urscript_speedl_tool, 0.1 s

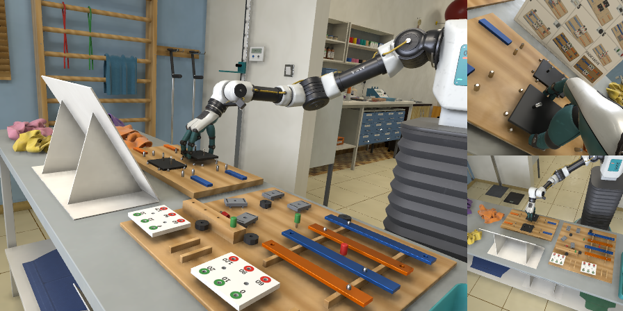R -91 266 1084, 0 100 2, -76 1 -65, 76, tips 15 4 125, 23 96 127, 7 94 125, -10 43 56, -22 42 51. Base. Camera 315, 2 24 97, 100 -7 0

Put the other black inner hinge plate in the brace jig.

speedl(in_tool([0.005, -0.001, 0.024, 0.00, 0.00, 0.00]), a=5)
rq_move(93)
set_thumb([0.000, 0.000, 0.000])
set_index([0.000, 0.000, 0.000])
set_middle([0.000, 0.000, 0.000])
set_ring([0.000, 0.000, 0.000])
set_little([0.000, 0.000, 0.000])
set_base([0.000, 0.000, 0.00])
